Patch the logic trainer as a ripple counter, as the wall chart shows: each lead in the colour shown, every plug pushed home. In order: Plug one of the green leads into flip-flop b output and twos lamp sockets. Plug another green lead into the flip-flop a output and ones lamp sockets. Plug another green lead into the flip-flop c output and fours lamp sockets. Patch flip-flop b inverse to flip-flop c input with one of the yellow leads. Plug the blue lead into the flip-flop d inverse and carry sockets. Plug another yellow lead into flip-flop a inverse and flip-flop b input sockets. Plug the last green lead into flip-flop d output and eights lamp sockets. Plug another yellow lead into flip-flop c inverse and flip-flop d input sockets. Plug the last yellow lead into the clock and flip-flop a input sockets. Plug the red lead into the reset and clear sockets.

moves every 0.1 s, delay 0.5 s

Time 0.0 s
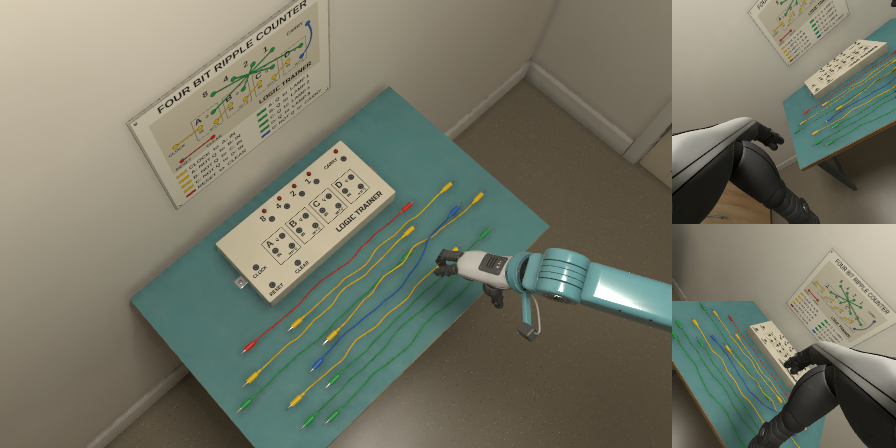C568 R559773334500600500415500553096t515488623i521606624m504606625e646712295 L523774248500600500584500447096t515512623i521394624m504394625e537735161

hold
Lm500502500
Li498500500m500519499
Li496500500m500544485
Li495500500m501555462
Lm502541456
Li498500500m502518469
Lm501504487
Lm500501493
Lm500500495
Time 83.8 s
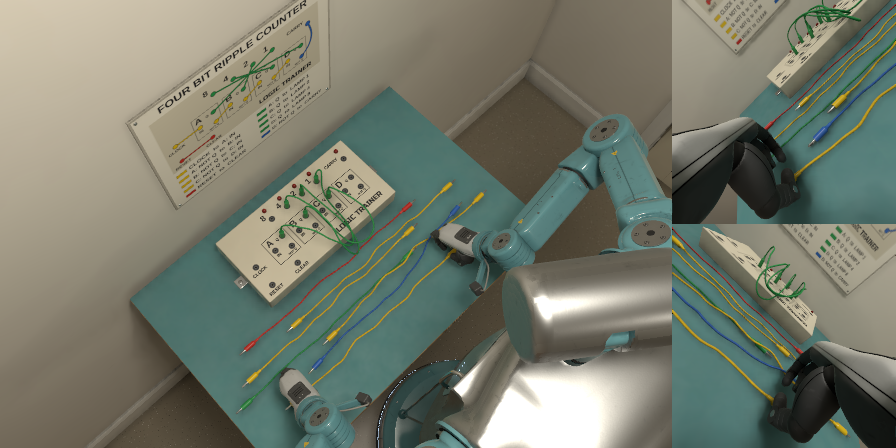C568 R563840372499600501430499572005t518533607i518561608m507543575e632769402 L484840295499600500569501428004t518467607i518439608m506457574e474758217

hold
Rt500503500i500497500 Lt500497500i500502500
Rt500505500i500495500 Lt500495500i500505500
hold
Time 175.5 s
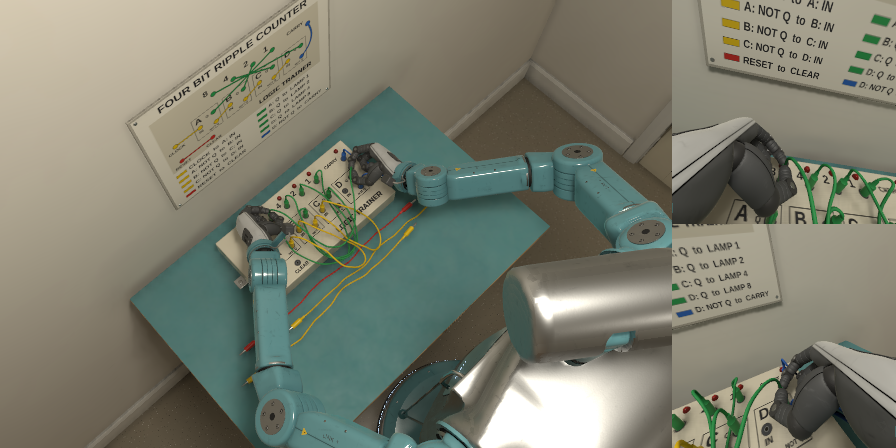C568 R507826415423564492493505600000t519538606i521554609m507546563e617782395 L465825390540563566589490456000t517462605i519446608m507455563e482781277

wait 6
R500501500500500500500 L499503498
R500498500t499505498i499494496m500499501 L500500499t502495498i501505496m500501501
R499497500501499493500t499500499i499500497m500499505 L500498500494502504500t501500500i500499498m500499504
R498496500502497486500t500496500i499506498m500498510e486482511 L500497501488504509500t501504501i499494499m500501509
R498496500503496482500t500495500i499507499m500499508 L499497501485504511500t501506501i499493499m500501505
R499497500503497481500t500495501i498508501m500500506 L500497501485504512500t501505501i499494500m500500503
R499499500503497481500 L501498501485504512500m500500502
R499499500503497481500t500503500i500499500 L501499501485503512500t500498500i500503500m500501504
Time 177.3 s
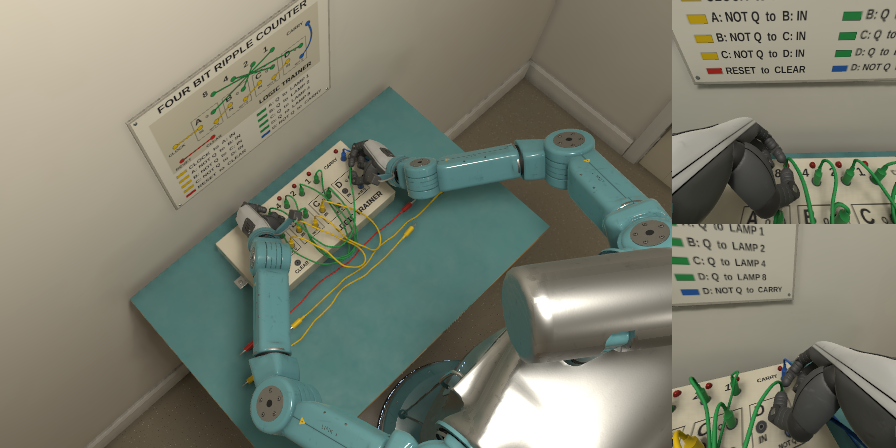C568 R508825415444583492490503599005t518533606i518561608m507544573e608773399 L464825389531583547588494453005t518467606i518439608m507456570e481774284

R499499500503499489500t500496500i501495500 L500500501491501507500t500499500i500505500
R499501500t500498500i500499500 L500502500t500501499i500501499
R500506499t500503498i500497498m500500499 L501508499t501496497i501505497m500500499
R500511498t501508496i501494496m500500497 L501514499t501492496i502508496m500500497e502503501
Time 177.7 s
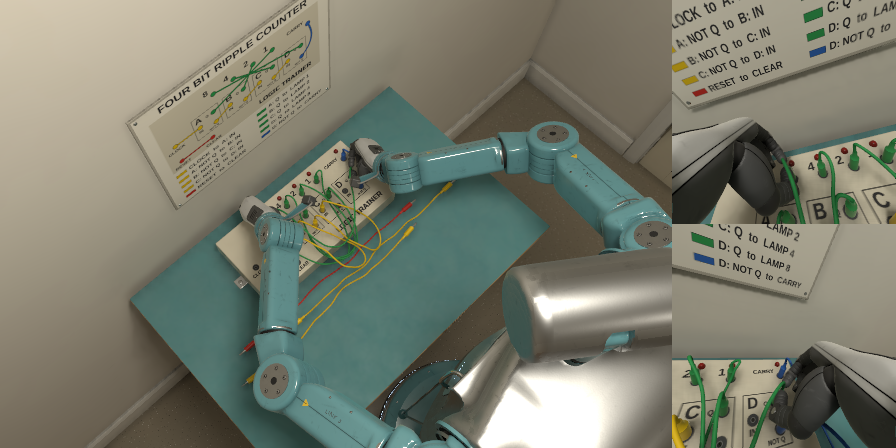C568 R508825416466594494486501599000t518537607i518558608m507544574e600769399 L464825389519594528587498450000t518464606i519443608m507457574e482770290

R500514497t501509495i501492495e499503498 L502516499t501491496i502508496e502503501
R501517497i501493497m500500497 L502520498m500500497
R501519497m500500497 L503522497m500500497
R501520496m500500497 L504520498t500494498i498507498m500500497
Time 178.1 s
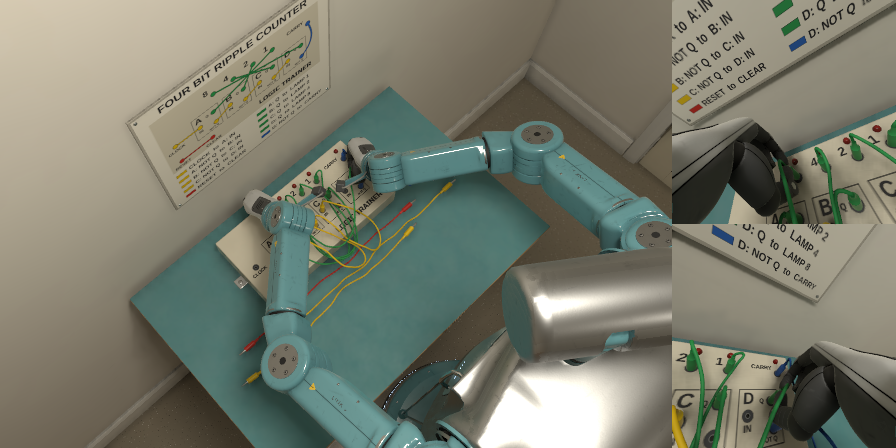C568 R508826416483598498485500599000t518535607i519554608m507544574e593767397 L464825389509599515586500449000t518464607i519446608m507457574e485767296

Rm500500497 L504520498t500497500i497504500m500500497
L503520498
Rm500500497
Lm500499501
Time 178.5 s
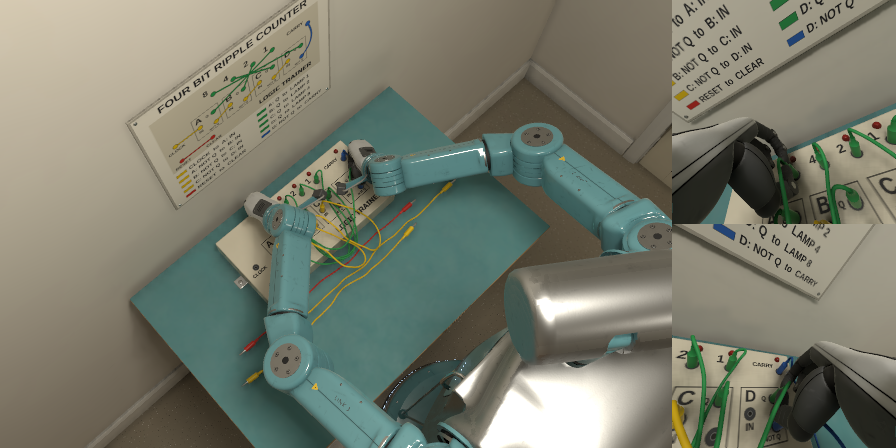C568 R508828416482598499485498599000t518537605i519554606m507544571e593767396 L464828388508598516586501449000t518463605i522446606m507457571e486768296

R501517497t501507499 L502518498
R500509498499500499500t501505500i501495500m500500501 L501510498499500499500t501499502i500502502m500500502
R500501500500500500500t500500502i499501502m499499505 L500502499500500500500t501502503i499498503m499499503
R500499500t500496502i499506502 L500499500t501504502i499494502m499499504
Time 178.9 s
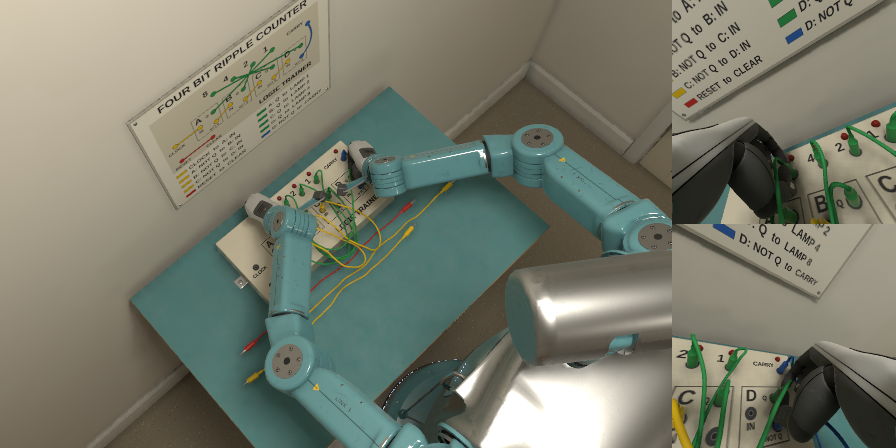C568 R508828416481598499485498599000t518537604i519555605m507544566e593768396 L464828389508598517586502449000t516463603i519445605m507457567e486768296

R500496500i499507502m500500503 L500496500t501504502
R503486501t500496501i499507501m500500502 L499484497m500500502
R507476501500498500500i499504501m500500502 L496474492499501500500m500500502
R514470496501493498500m500500502e518484514 L493470480498503501500
R521470490501489497500t500501500i500499500m500500502e524482516 L493471467498504501500m500501501
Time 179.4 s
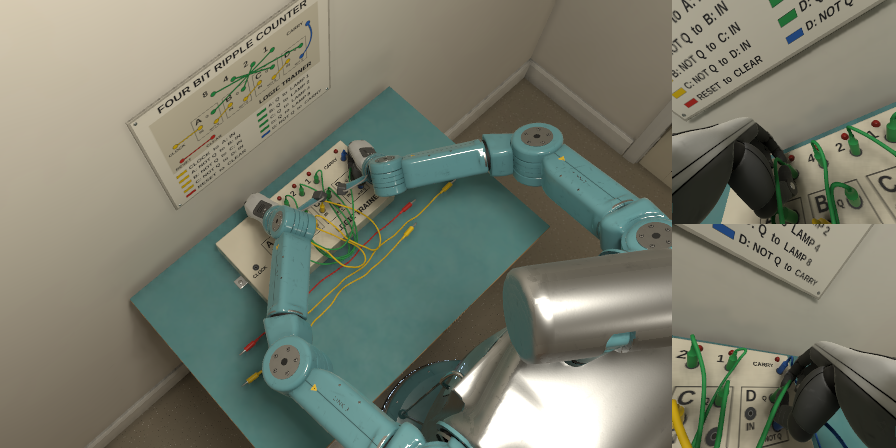C568 R508828416481598499485498599000t518537605i519554606m507544567e594768397 L464828389508598516586501448000t517463605i519445606m507456569e485769295

R524482480501486496500t500501500m500500502e526488513 L495482455497505502500m500501501
R524494471502484495500 L497495448497505502500
R524501467502483494500i500499500 L498502445497505501500e480497449
R524503467501483494500 L498501445497505501500
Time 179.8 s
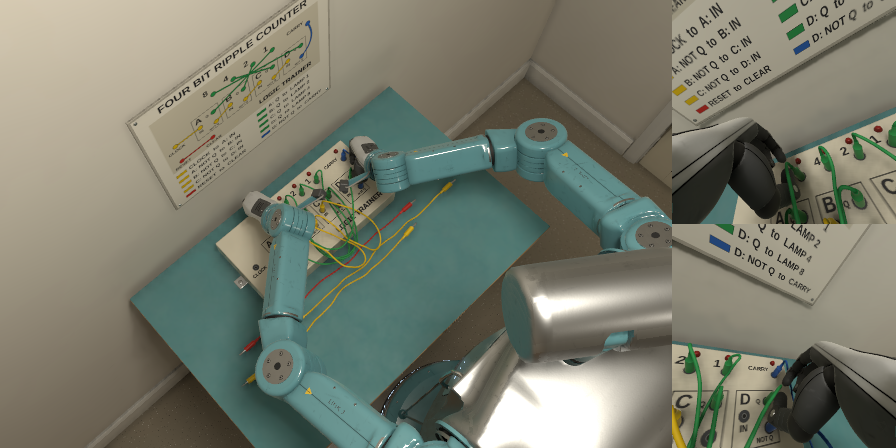C568 R510822416481598499484498599005t518533606i518562608m506543571e596766399 L463822387508598516585501448004t518467607i518439607m506455572e482767293

R525506466501483495500 L499502444496505501500
R525510466501483495500 L499503444496505502500
R522514468501485495500e513502501 L499504445496505502500
R520516472501487496500 L499506445497505501500
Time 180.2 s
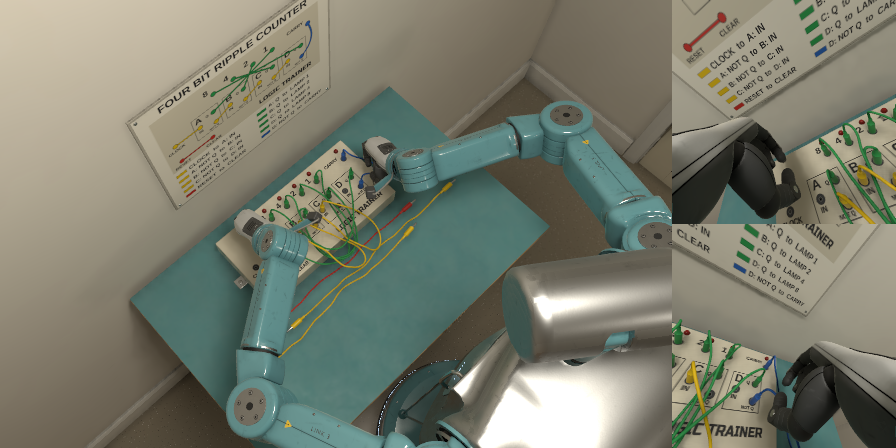C568 R520814408487599498464497593004t518533606i518562608m506543573e606761404 L461814369506599512582502442004t518467607i518439608m506456574e472765276

R515514479501491497500 L499509445497505501500
R510510486500494498500 L499512447497505501500
R504505493500497499500 L499513452497504501500
L499513457497503501500
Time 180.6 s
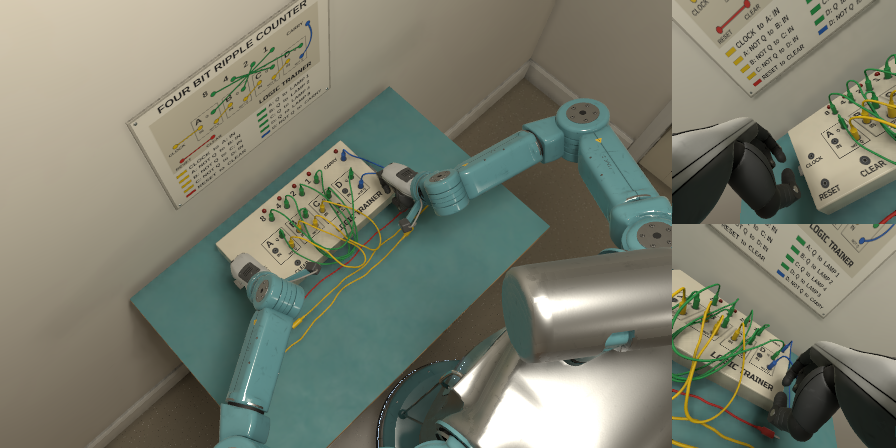C568 R531816394495600499442498581003t518534606i518561608m506543574e615761406 L461814345503600507577502437004t518467607i518439608m506456574e466762253

L499510468498503501500
L499507480
L499503491
L500501497
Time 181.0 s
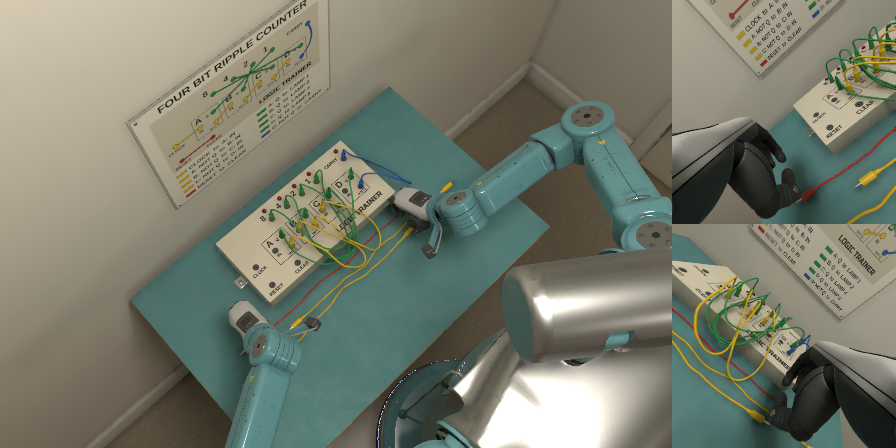C568 R538821384499600500430499572003t518534606i518561608m506543574e618763405 L460817321501600503572501431004t518467607i518439608m506456574e468757231

hold
hold
hold
R500514500500497500500 L500514500500503500500
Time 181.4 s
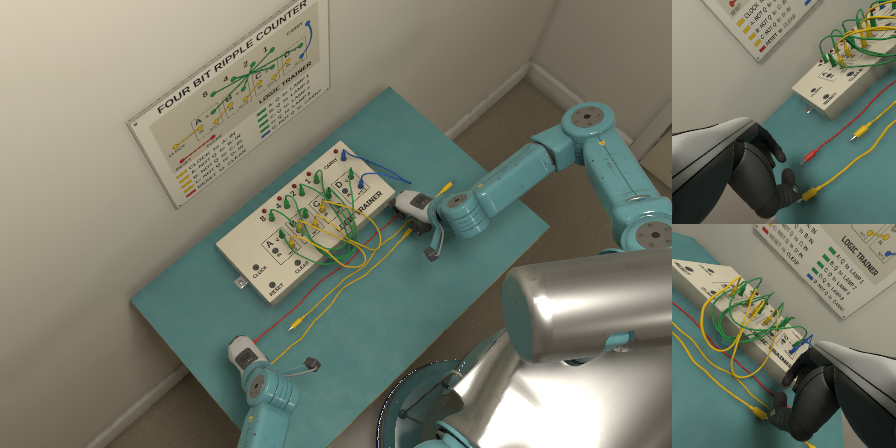C568 R538822384499600500430500571003t518534606i518561608m506543574e618763405 L460822307500600500569500428004t518467607i518439608m506456574e471752219

R501528500500495499500 L501529499500506500500
R501537500500495500500e503512495 L502538498500507500500
R501539500501495501500e502513494 L502539498500507501500e501512506
R501534500501496501500 L501534499501504501500
R500527500 L500527500501501501500
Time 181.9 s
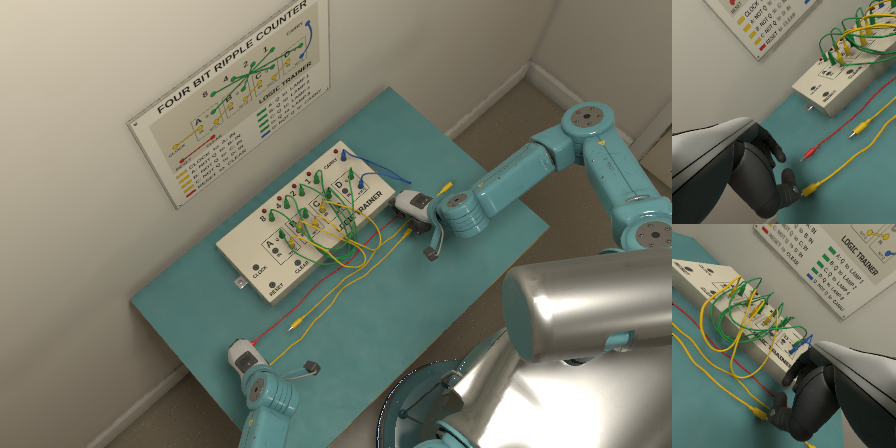C568 R538822384499600500430500571003t518534606i518561608m506543574e618763405 L460822306500600500570500428004t518467607i518439608m506456574e471752218

R500520500 L500520500
R500514500 L500513500
R500507500 L500507499
hold
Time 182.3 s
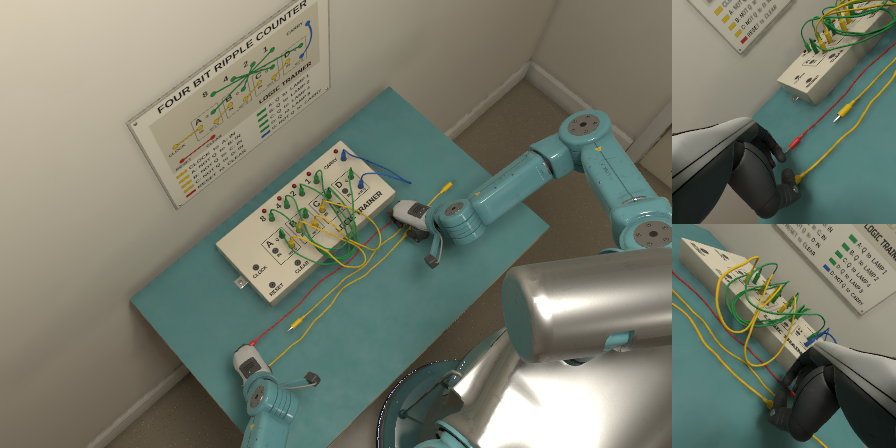C568 R539836384500600501425499566003t518534606i518561608m506543574e619768403 L461836306500600500562500422004t518467607i518439608m506456574e472757220

R501503499
Rt500501500i500498501 Lt500498500i500502500
Rt500504500i500496501 Lt500495500i501504500
hold
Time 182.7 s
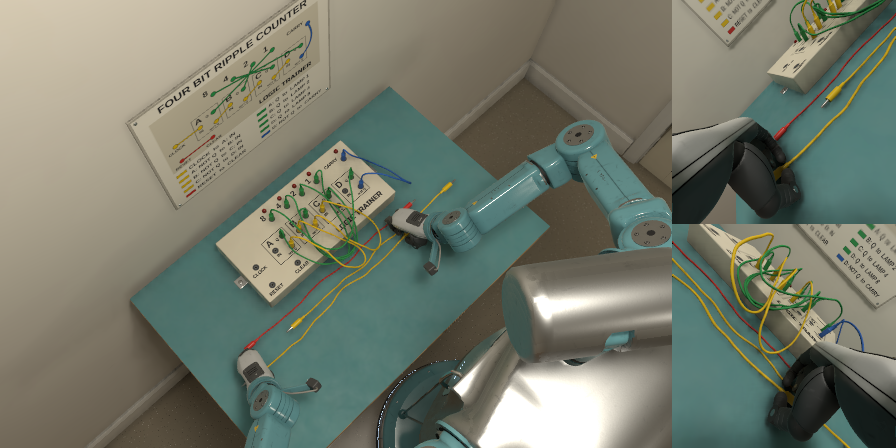C568 R538845384499600501424499565003t518534606i518561607m506543574e619773401 L461846306499600501561501421004t518467607i518439608m506456574e473761222

Ri500501500 Li500504500
Rt500502500 L500501500i500504501
Li500504501
Rt500502500 Lt500503500i500499500
Rt500502500i500501501 Lt500500499i500501499
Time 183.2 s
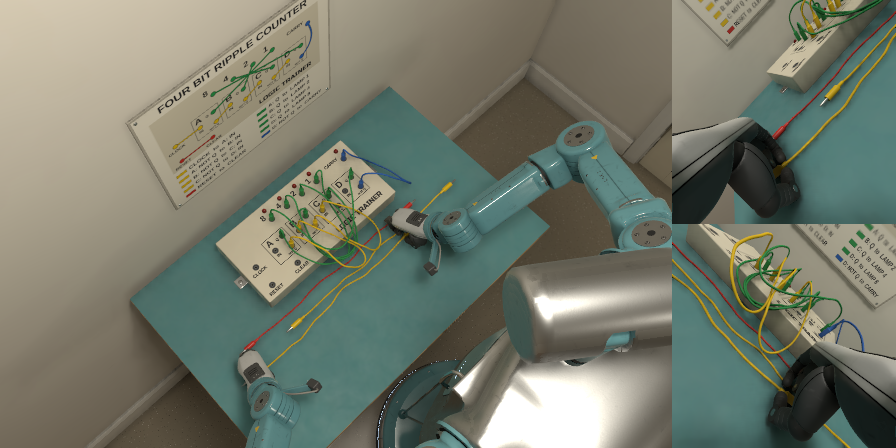C568 R538845384498600501424498565002t518535607i518560607m506543574e619773401 L461846306499600501561501421002t518465606i518441607m506456574e473762222

Rt500503500 Lt501495497i501505497m500500497
Rt500503500 Lt500493497i501507497
Rt500503500 Lm500500497
Rt500503500 Lm500500497
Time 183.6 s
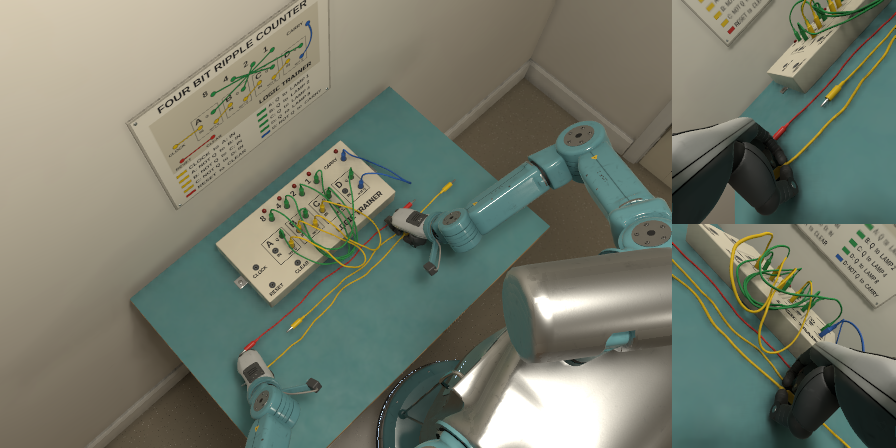C568 R538845384498600501424498565000t518538607i518560607m506543574e619773401 L461846306499600501561502421000t518462606i519445608m506456574e473762222

Rt500503500 Lm500500497
Rt500503500 Lt501495498m500500497
Rt500500498i500499500 Lm500500497
Rt500502498i500497500m500500498
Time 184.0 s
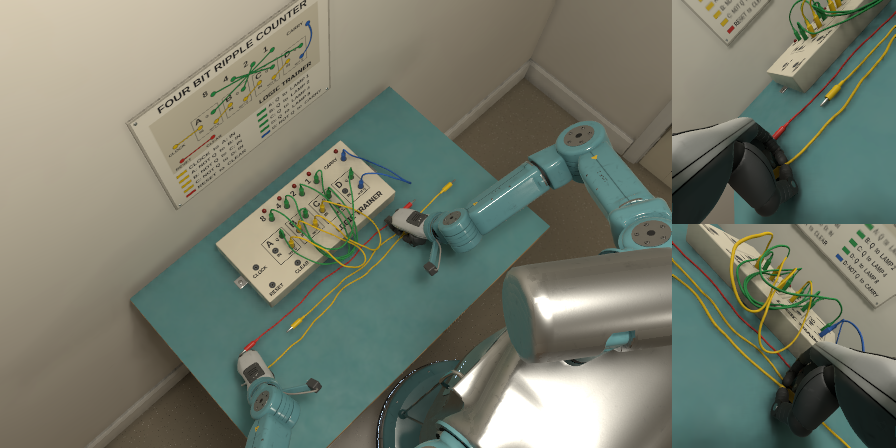C568 R538845384498600501424498565000t518541607i518561607m506543574e619773401 L461846306499600501561501421000t518462605i519446607m506456572e473762222

Rm500500497 Lm500500497
Rm500500497
Ri500497499m500500497
Rt501503498i501496499m500500497 Li501505498m500499498
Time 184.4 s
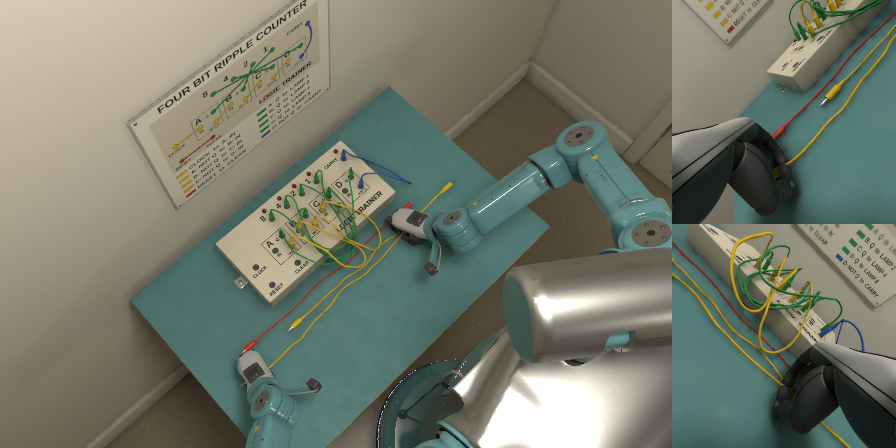C568 R538845384498600501424498565000t518544607i518561607m506543574e619773401 L461846306499600501561501421000t517462605i519446607m506456568e473762222

Rm500500497
R501501499t501504498i501495499m500500497 L499499500
R498491501498501502500t501505497i501495498m500500497 L497490503502500498500
R494481504496501504500m500500497 L495479508504500496500
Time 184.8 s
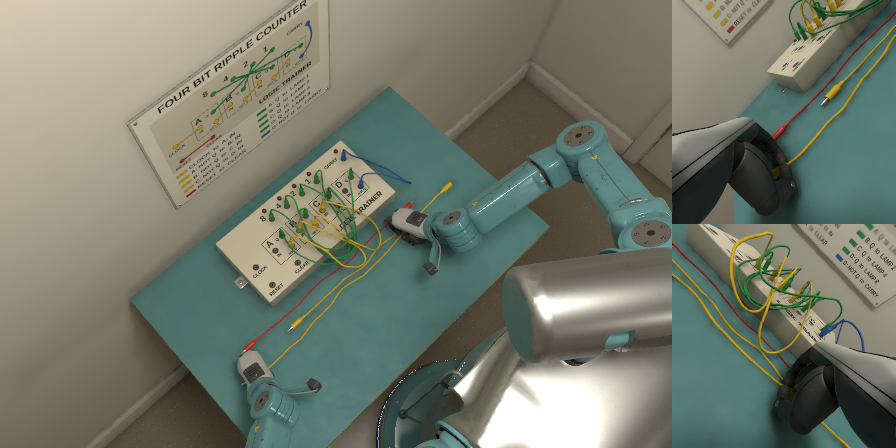C568 R538845384498600501424498565000t518544606i518560607m506543571e619773401 L461846306499600501561501421000t518461606i519446607m506456565e473762222

R490473506494501507500e507486508 L497473513505499494500
R488472504492502510500t500505497i500495498m500501498e508487507 L501472517506499492500
R487472502491503512500 L503472521508499490500
R485471501490503513500 L505472523509499489500
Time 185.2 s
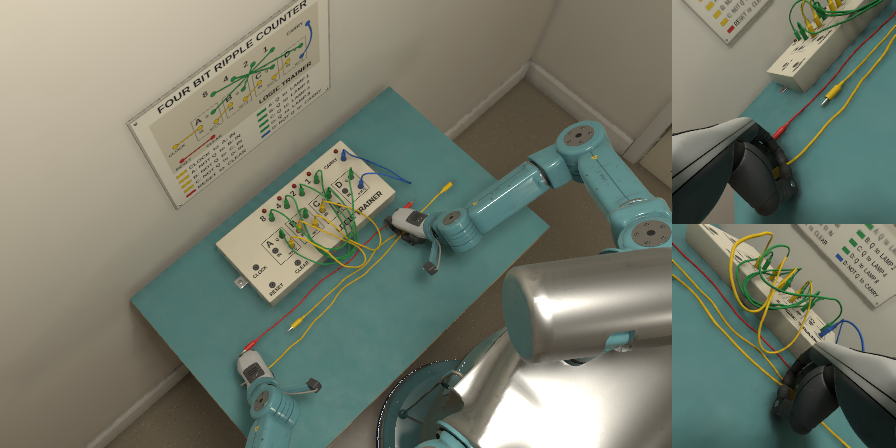C568 R538845384498600501424498565000t518544606i519560607m506543567e620772401 L461845306499600501562501421000t518462606i519447607m506455563e473761222

R485472500488503514500 L507472524510499489500
R484473499488503514500 L507472525510499488500
R483475500489503514500 L507474527509498488500
R481478501489503514500 L505477530509498488500
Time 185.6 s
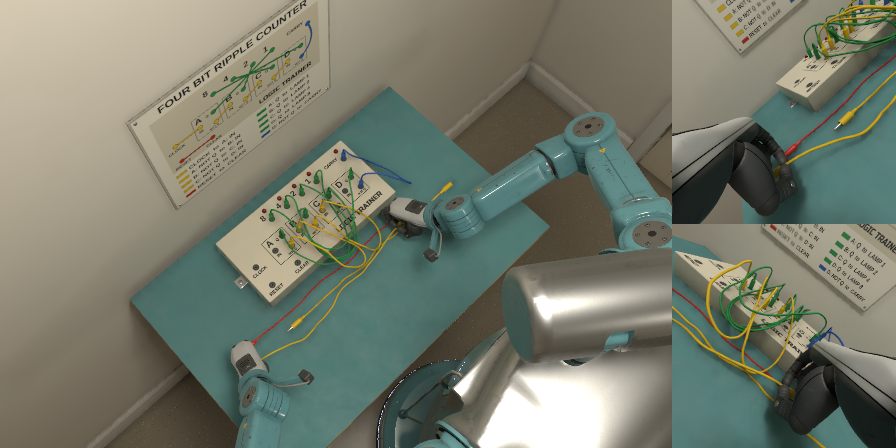C568 R534835385488599493425496566000t518544606i518559607m506543564e622768403 L460836311507599508562502422000t518462606i519447607m506455563e471757221

R479482503489503514500e501503499 L503482533510499488500e494501518
R477486504489503514500e497506497 L502486537510499489500e494503523
R473489505489503515500e494511495 L501489541510498489500
R472493506489503515500 L500492544510498488500
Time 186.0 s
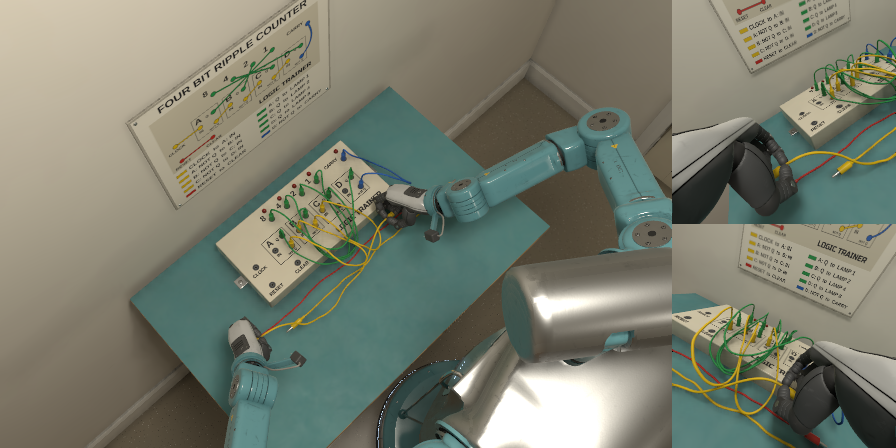C568 R527823385469592478430493571000t518544606i518559607m506544564e627766404 L463823322524595522564502423000t518462606i519447607m506455563e470755223

R471495507489503514500 L499494546510499489500
R471495506489503514500 L499495547509499489500
R471497506489503514500 L499495545509498489500
R473501506490503513500 L498496542509498490500
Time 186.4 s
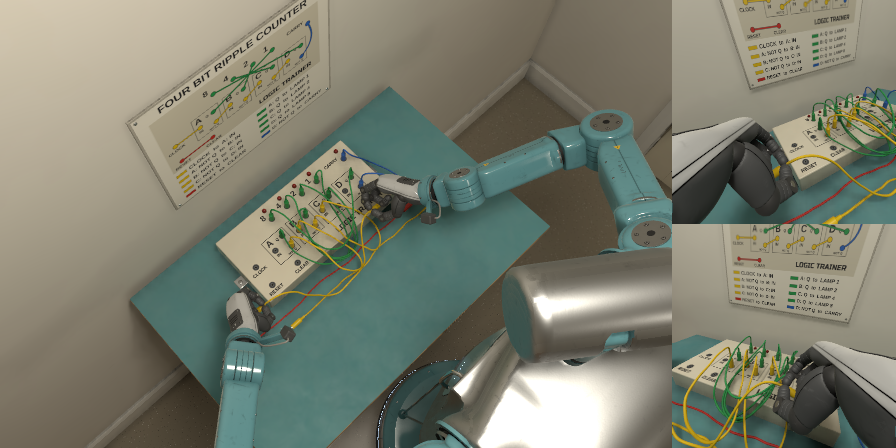C568 R515813385447577463435491576000t518544606i518559607m506544564e626769403 L465814339540584537566502425000t518462606i519447607m506455563e467757234

R478511507492503510500 L496498532507499492500
R485522507494502507500 L495499521505499494500
R491523505497501504500 L495499511503499497500
R496518503499501502500 L497500505
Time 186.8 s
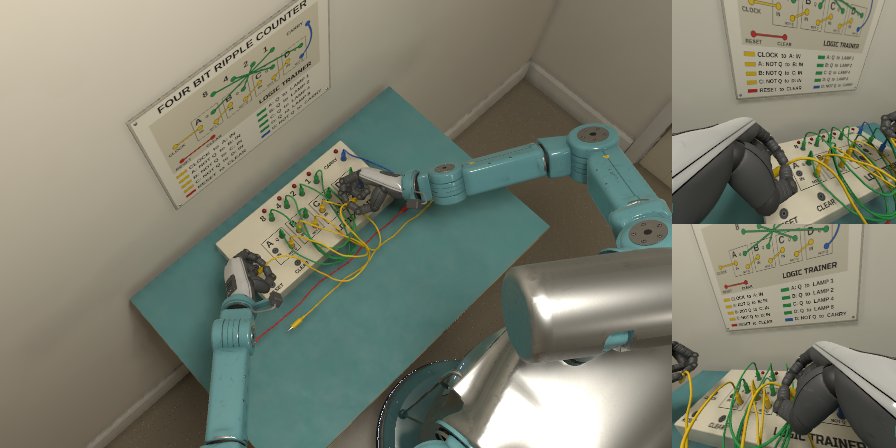C568 R504810387433560455440492579000t518544606i518559607m506544564e622775400 L465811357551571548568501426000t518462606i519447607m506455563e466760246

R499509502 L498500502
R500504501
L500500500500500499500
hold
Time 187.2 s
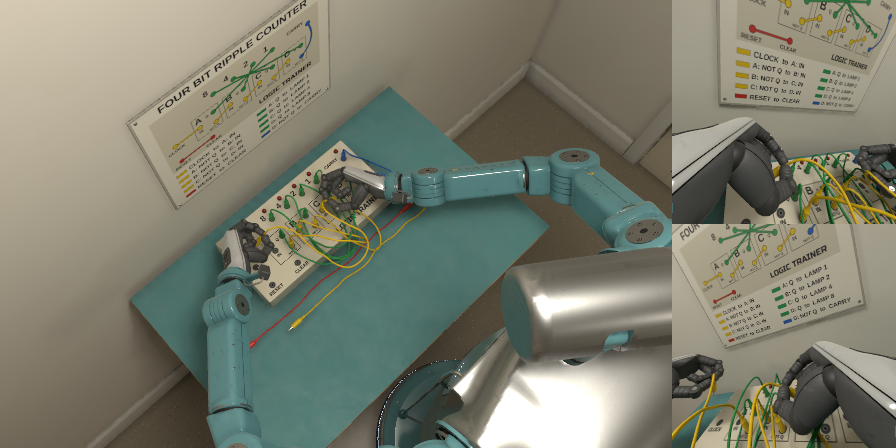C568 R494814390424543451443493582000t518544606i518559607m506544564e615785392 L464809372559559556569500427000t518462606i519447607m506455563e469767258

hold
hold
hold
hold
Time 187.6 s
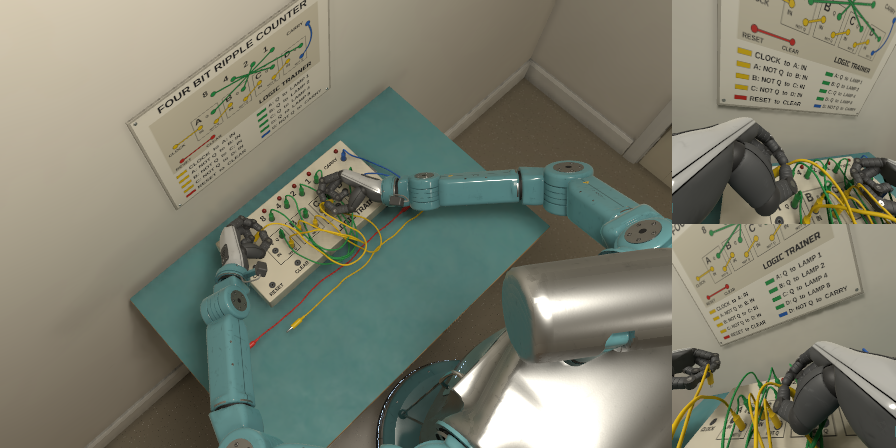C568 R493819391423541451444493583000t518544606i518559607m506544563e614788389 L463809373559558556569500428000t518462606i519447607m506455563e469768260

R502504497504500505500
R505508493508499509500
R508512491509499510500
R508512493509500510500
R505511497
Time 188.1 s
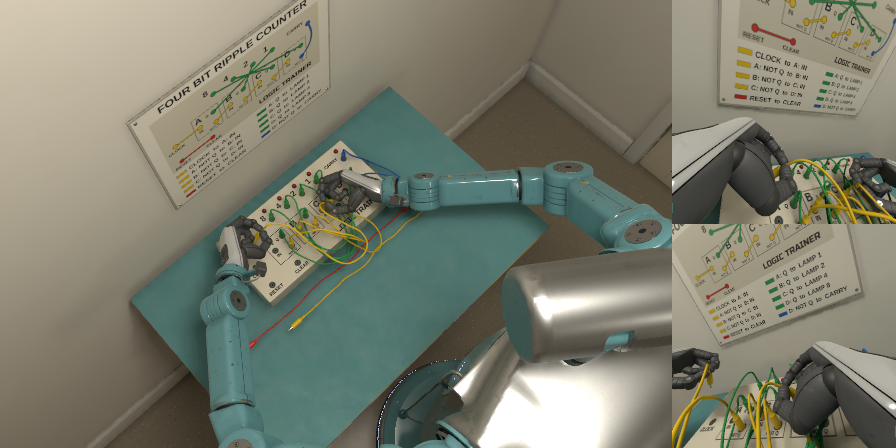C568 R493819391423541451444493583000t518544606i518559607m506544563e614788389 L463809373559557556569500428000t518462606i519447607m506455563e469768260

R502509500502500502500
R500507502
R500507502
R500505502
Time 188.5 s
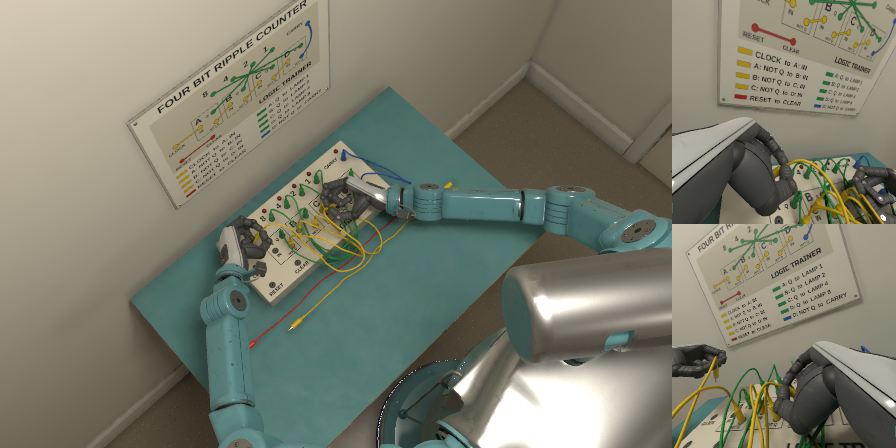C568 R495822388418536456446475580000t518544606i518559607m506544564e616798377 L463809373559557556569500428000t518462606i519447607m506455563e469768260

hold
hold
R500502500
hold
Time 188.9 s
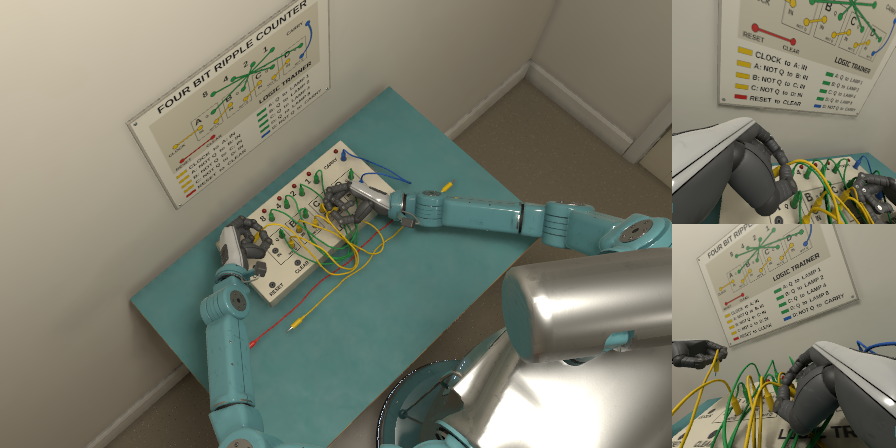C568 R496825388417535456446472580000t518544606i518559607m506544564e616800374 L463809373559557556569500428000t518462606i519447607m506455563e469768260

hold
R500501502498500499500
R502500504497500499500
R503497507496501495500
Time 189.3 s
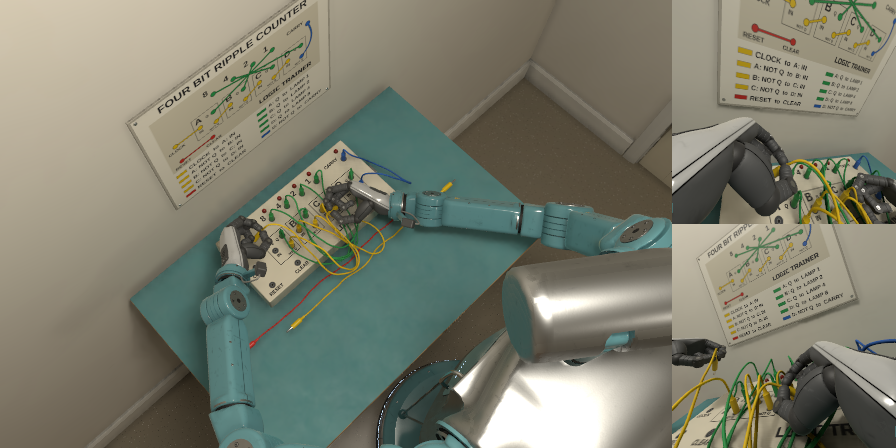C568 R496826389417535456446472579000t517544606i518559607m506544563e616800374 L463809373559557556569500428000t518462606i519447607m506455563e469768259

R505494509496501489500
R507494511497502486500
R508495513498502485500
R507498510498501487500
